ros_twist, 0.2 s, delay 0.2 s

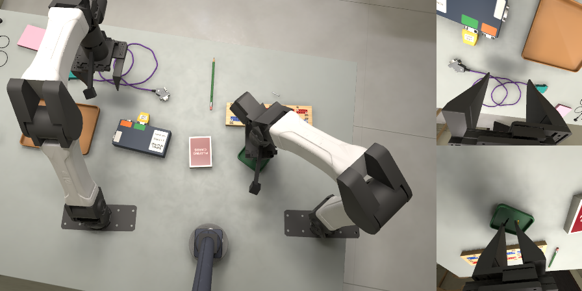R 231 -122 29, 14 2 -99, -2 100 2, 22. L 400 298 107, -7 5 -100, 6 100 5, 75. Camera -12 -29 948, 29 1 -96, 3 -100 0

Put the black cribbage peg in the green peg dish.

right_twist: {linear: {x: 0.029, y: -0.014, z: 0.167}, angular: {x: 0.01, y: -0.04, z: 0.03}}
right_gripper: {position: 0.022}
left_twist: {linear: {x: 0.000, y: 0.000, z: 0.000}, angular: {x: 0.00, y: 0.00, z: 0.00}}
left_gripper: {position: 0.075}
